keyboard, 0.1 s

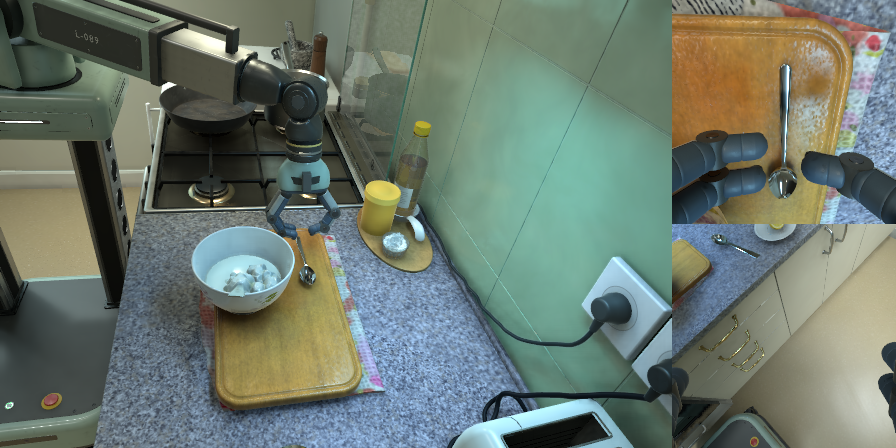R -594 250 341, 57 78 -25, -52 10 -85, 126, tips 0 -75 146, 12 74 147, -12 74 147. L 5 532 654, 7 98 -19, 98 -4 19, 20, tips 0 19 129, 12 -18 130, -12 -18 131. Camera 600, 8 61 79, 99 -12 0

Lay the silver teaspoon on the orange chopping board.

L> d1 r14
